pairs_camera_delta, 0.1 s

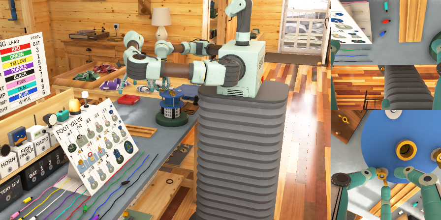R -18 -128 2036, 1 93 36, -22 36 -91, 34, tips 0 -25 147, 21 12 146, -22 12 146. L -147 -107 1709, 1 93 36, -13 -35 93, 142, tips 0 88 144, 76 -44 143, -76 -44 143. Base. Camera 1601, -1 -93 -36

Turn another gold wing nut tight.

R: position x=-3 y=+0 z=+1 rotation rx=+0.4 ry=+34.1 rz=+13.2 grip=+1 thumb thumb_x=+0 thumb_y=+0 thumb_z=+0 index index_x=+0 index_y=+0 index_z=+0 middle middle_x=+0 middle_y=+0 middle_z=+0 | L: position x=+0 y=+0 z=+0 index index_x=+0 index_y=+0 index_z=+0 middle middle_x=+0 middle_y=+0 middle_z=+0 | base forward=+0 left=+0 turn_left=+0.0
